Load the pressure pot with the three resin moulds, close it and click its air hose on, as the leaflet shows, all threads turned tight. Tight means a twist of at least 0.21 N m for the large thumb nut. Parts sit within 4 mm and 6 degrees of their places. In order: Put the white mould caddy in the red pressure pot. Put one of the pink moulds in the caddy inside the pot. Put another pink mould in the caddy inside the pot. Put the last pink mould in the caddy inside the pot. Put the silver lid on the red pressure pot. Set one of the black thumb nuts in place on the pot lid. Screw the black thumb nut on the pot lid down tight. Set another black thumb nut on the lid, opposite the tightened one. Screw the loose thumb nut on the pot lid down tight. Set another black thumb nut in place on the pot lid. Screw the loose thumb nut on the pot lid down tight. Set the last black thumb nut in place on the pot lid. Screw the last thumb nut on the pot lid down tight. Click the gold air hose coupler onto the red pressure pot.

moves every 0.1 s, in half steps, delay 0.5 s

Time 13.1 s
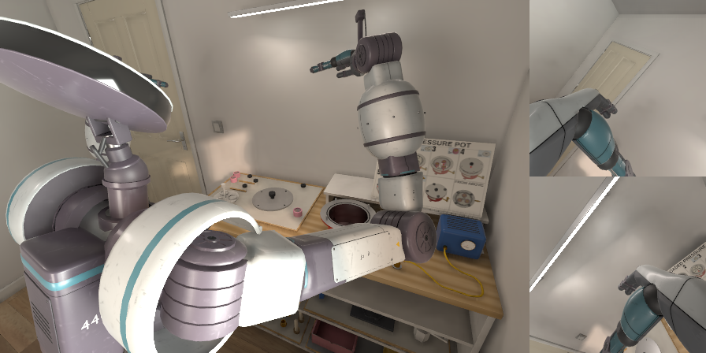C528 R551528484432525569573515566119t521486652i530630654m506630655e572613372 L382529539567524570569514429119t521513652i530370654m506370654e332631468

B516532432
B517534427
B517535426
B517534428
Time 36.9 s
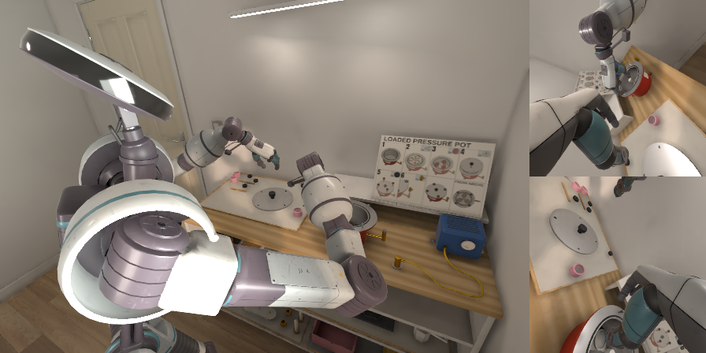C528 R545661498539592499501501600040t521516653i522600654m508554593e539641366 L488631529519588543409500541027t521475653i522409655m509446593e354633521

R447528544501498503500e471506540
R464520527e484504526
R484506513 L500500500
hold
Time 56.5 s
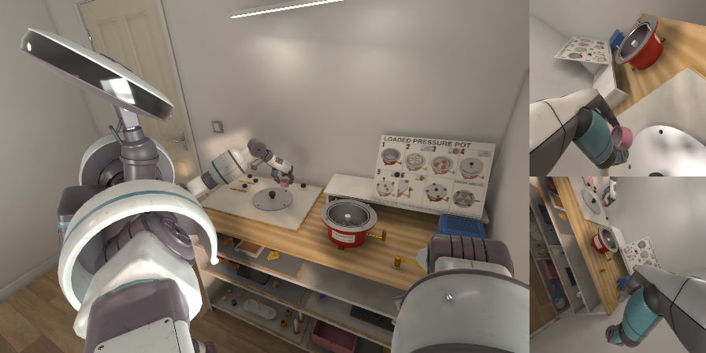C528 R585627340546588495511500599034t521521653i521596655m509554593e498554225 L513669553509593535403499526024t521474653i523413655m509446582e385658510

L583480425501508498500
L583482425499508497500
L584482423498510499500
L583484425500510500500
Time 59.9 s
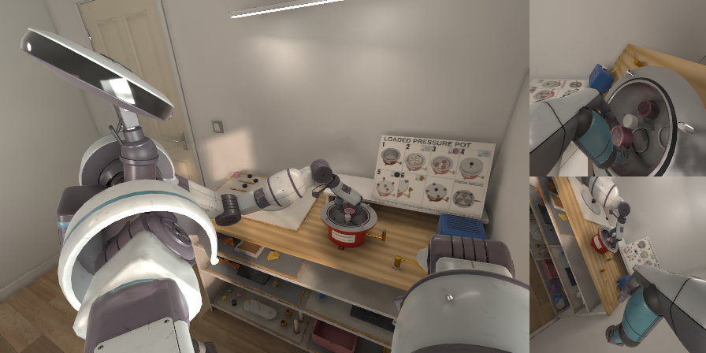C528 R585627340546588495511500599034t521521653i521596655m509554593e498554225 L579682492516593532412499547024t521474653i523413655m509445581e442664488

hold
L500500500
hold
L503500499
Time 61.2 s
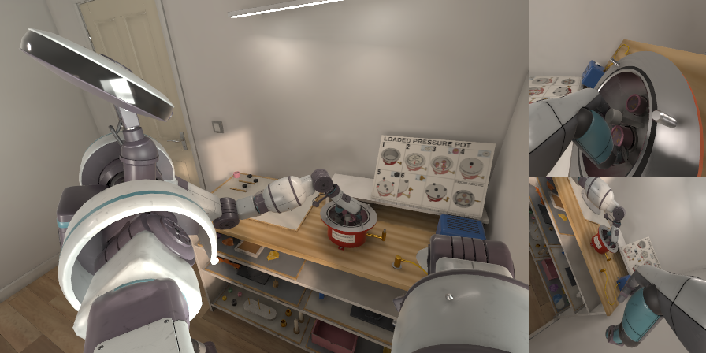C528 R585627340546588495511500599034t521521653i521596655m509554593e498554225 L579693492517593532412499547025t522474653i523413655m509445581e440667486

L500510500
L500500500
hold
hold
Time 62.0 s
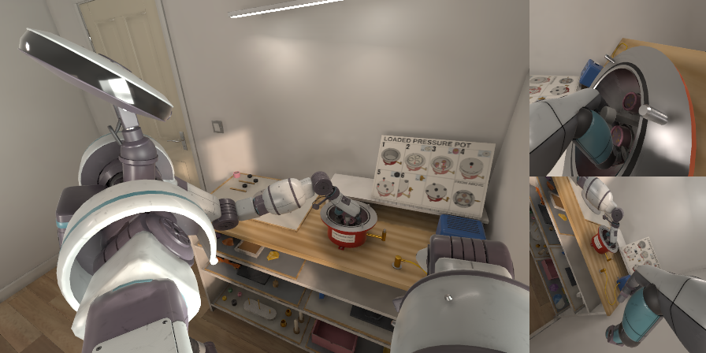C528 R585627340546588495511500599034t521521653i521596655m509554593e498554225 L579695492517593532412500547025t521474653i522413655m509445581e439668485

Lt500499500i500501500
Lt500501500i500499500
hold
Lt500501500i500499500
Lt500501500i500499500
Lt500504500i499496500
Lt500507500i499491499m500501505
Lt500505500i499493499m500500507
Lt500502500i500497500m500500507
Lt500499500m500500507
hold
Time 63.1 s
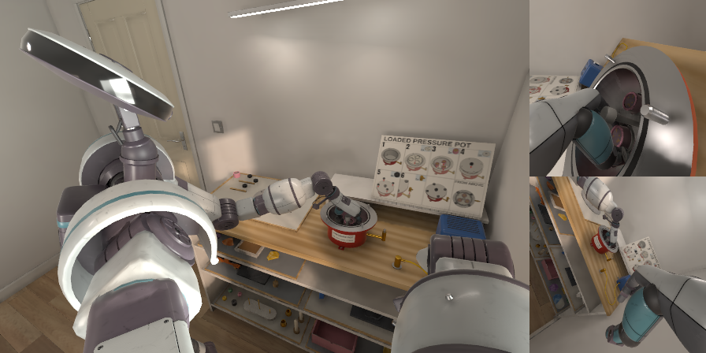C528 R585627340546588495511500599034t521521653i521596655m509554593e498554225 L579695492517593532412499547028t521476653i522411655m509445581e439668485

L500492500m500501504
L500472500
L500444500
L500414500
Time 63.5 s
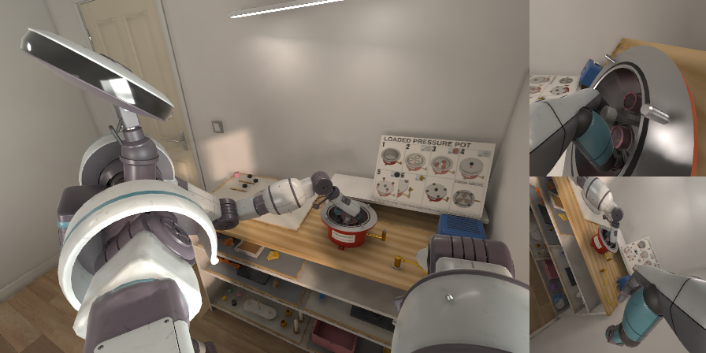C528 R585627340546588495511500599034t521521653i521596655m509554593e498554225 L579695492517593532412499547037t521481653i521404654m509445587e439668485

L497394501
L496384505
L486396514500498500500
L471420532500494500500
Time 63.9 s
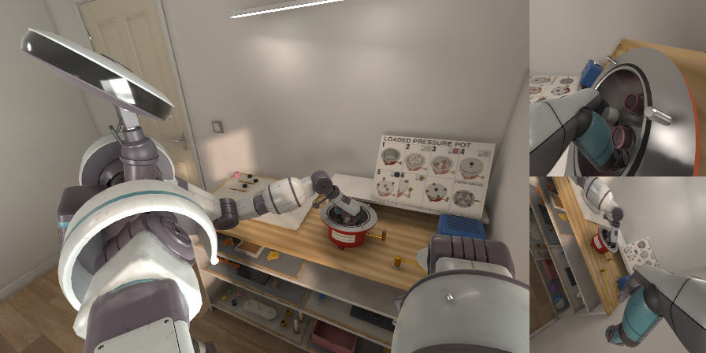C528 R585627340546588495511500599034t521521653i521596655m509554593e498554225 L579693492517593532412499547035t521480653i522404655m509446593e440667486

L453450550499492502500
L434476571497488501500
L421492583500486500500
L415502587500486500500e421510532
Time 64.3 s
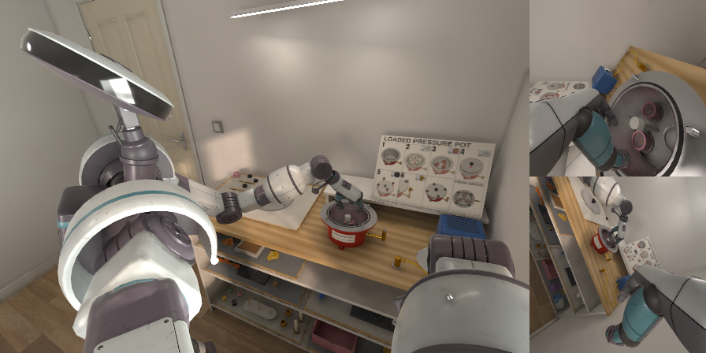C528 R585627340546588495511500599034t521520653i521596655m509554593e498554225 L579673492517593532412500547035t521480653i522404655m509446593e444662490

L415504585500486500500e423508528
L415508585499486502500e421506527
L415510585500484500500
L417512586500484500500
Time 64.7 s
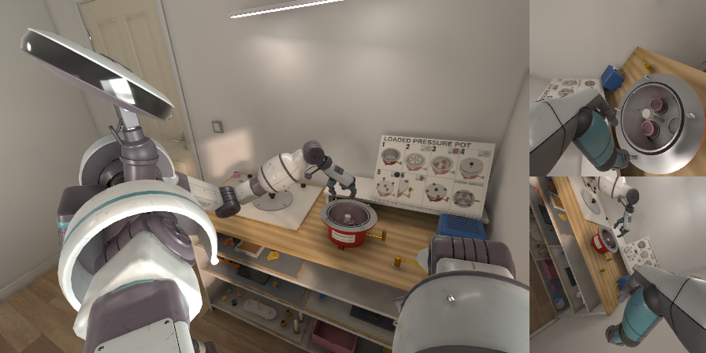C528 R585627340546589495510500599034t521520653i521596655m509554593e498554225 L568661503515593533409500541035t521480653i522404655m509446593e435659499

L417512586500486500500
L415512585499486502500
L415512585501486503500
L415512585502484501500e427494512
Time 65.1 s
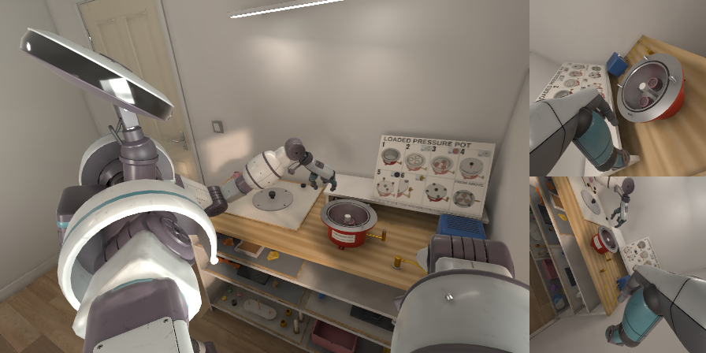C528 R585627340546588495510500599034t521521653i521596655m509554593e498554225 L550662520512593534405500532035t521480653i522404655m509446593e418661504

L415512585500484500500
L416514583500486500500
L417512586499486502500
L415514587501486503500
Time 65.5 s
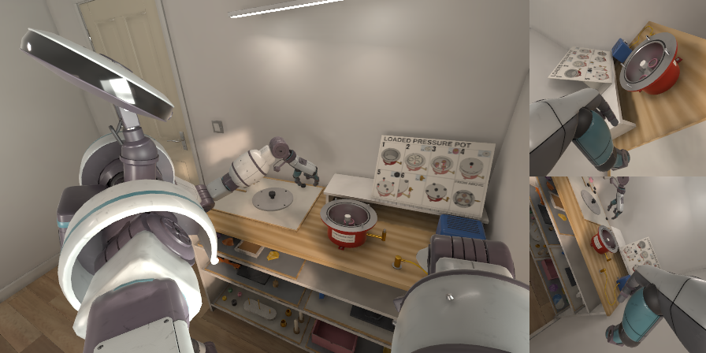C528 R585627340546588495510500599034t521520653i521596655m509554593e498554225 L533664538509593535403501523035t521480653i522404655m509446593e402659509

L415512585500484500500e438488504
L415514585500484500500e442490501
L415512585500484500500e445488502
L417512586502486501500e449484504
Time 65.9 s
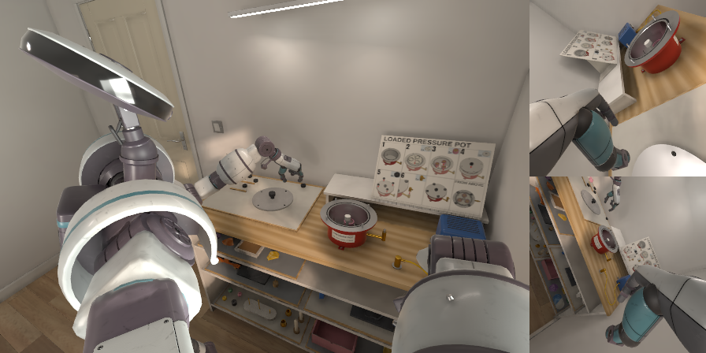C528 R585627340546588495510500599034t521520653i521596655m509554593e498554225 L516667555505593536401501513035t521480653i522404655m509446593e387657511

L417512586502486501500e452484503
L417512586502486501500e456484502
L415512585499484502500e461486502
L415512585500484500500
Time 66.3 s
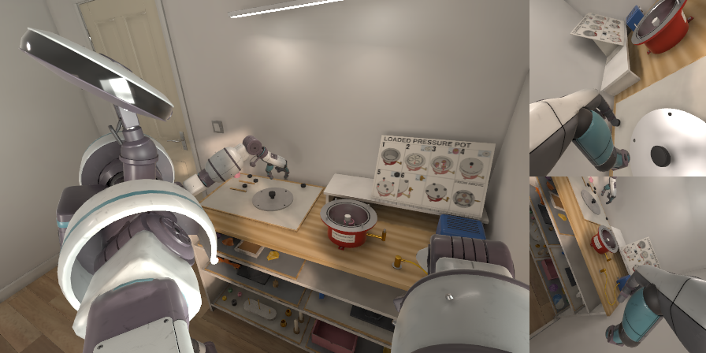C528 R585627340546588495510500599034t521520653i521596655m509554593e498554225 L501669570502594535400501503035t521480653i522404655m509446593e378655511

L415512585502486501500
L415512585502486501500
L415510585502486501500
L416512583500484500500
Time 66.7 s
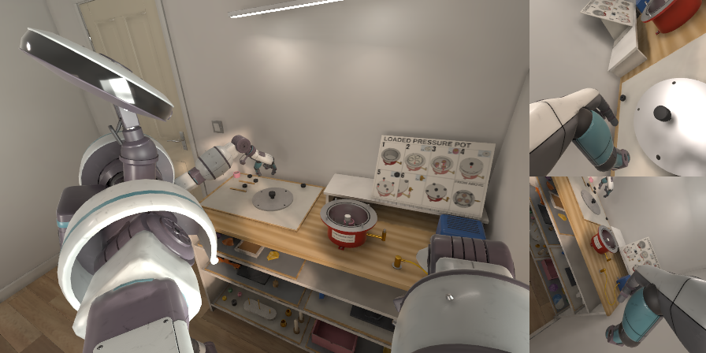C528 R585627340546588495510500599034t521520653i521596655m509554593e498554225 L482672589498593536400501492035t521480653i522404655m509446593e366652512

L415512585501484503500e489486506
L417512586502484501500
L418512584502486501500
L419512582500486500500
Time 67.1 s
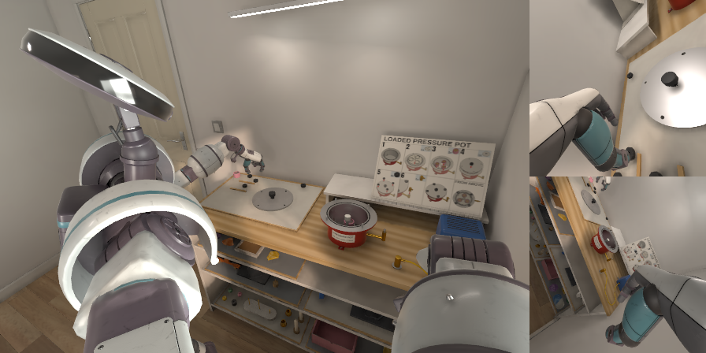C528 R585627340546588495510500599034t521520653i521596655m509554593e498554225 L467674605495593535401501483035t521480653i522404655m509446593e361649513

L429510573502488501500
L443508557501490503500
L464506538501494503500
L485500518502496501500
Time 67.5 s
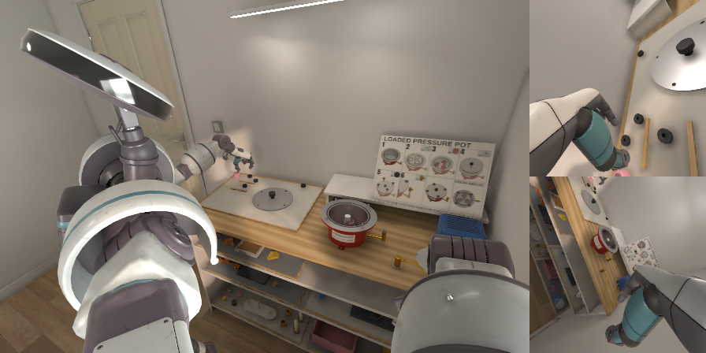C528 R585627340546588495510500599034t521520653i521596655m509554593e498554225 L449676622491594534404501473035t521480653i522404655m509446593e358646514

L497500503
hold
hold
hold
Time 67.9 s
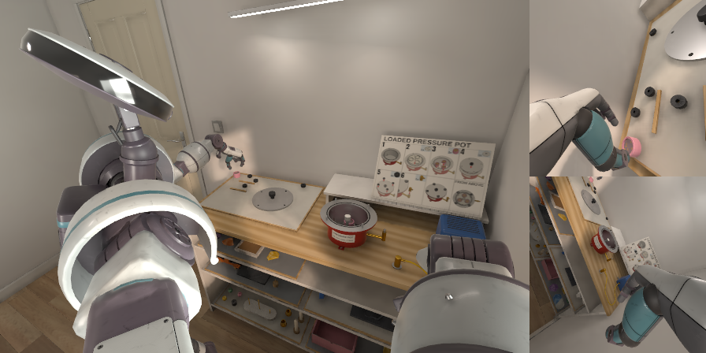C528 R585627340546588495510500599034t521521653i521596655m509554593e498554225 L433679637488594533406500465035t521480653i522404655m509446593e358641518

L503520510i500499500
L504540517t500504500i500496500
L505558519
L506562517499500502500
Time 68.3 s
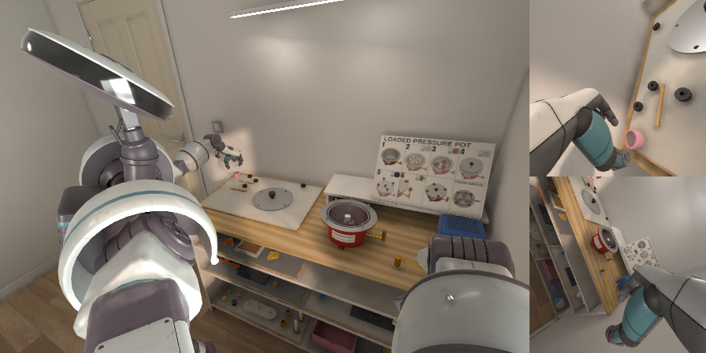C528 R585627340546588495511500599034t521521653i521596655m509554593e498554225 L432679638487593534407501464035t521480653i522404655m509446593e358641518

L504560512
L502548505i500499500
L499526502
L500508500
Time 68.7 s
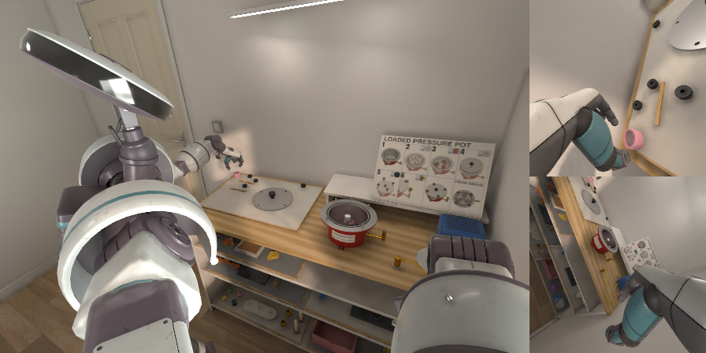C528 R585627340546588495511500599034t521521653i521596655m509554593e498554225 L433682640487593533407500464035t521481653i522403655m509446593e360641518

hold
hold
hold
Lt500498500i500502500
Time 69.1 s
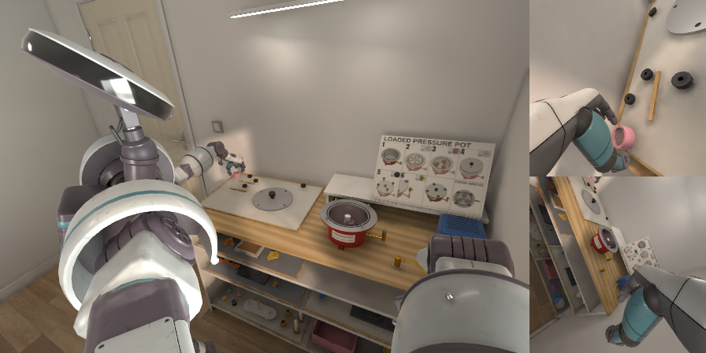C528 R585627341546588495511500599034t521521653i521596655m509554593e498554225 L434695643487593533407499463040t521484653i522400655m509446593e366644518

Lt500495500i500505500
Lt500495500
Lt500495500i500505500
Lt500496500i500506500
Lt500496500i501506500
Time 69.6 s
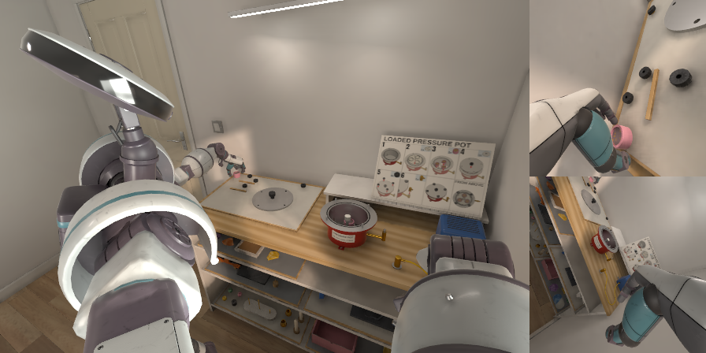C528 R585627340546588495511500599034t521521653i521596655m509554593e498554225 L434695643487593533407500463040t521484653i522400655m509446593e366644518

Lt500497500i501506500
Lt500496500i501506500
Lt500496500i500506500
Lt500499500i500502500
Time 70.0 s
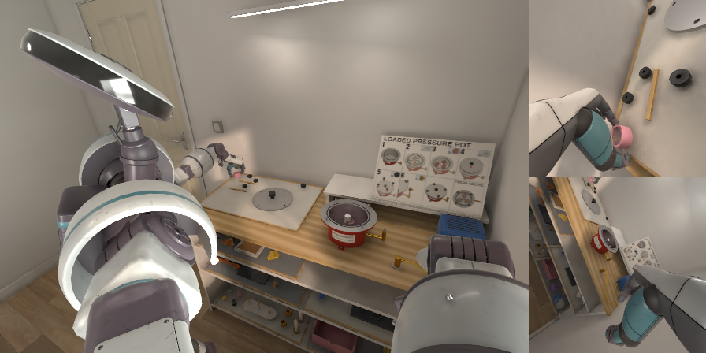C528 R585627340546588495511500599034t521521653i521596655m509554593e498554225 L434695643487593533407500463031t521478653i522407655m509446593e366644518

Lt501496499i501505499m500500498
Lt501494499i501506498m500501496
L500498500t501492499i501508498
L503480497m500500496
